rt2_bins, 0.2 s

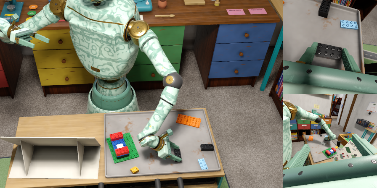R 416 -114 475, -7 99 -11, 91 11 39, 110. L 371 608 33, -41 65 -65, 85 53 0, 62. Base. Camera 1378 903 1490, -63 -31 -71, -47 88 2

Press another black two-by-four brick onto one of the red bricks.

0 128 128 128 128 128 128 0 130 125 143 128 128 114 133 128 128 128
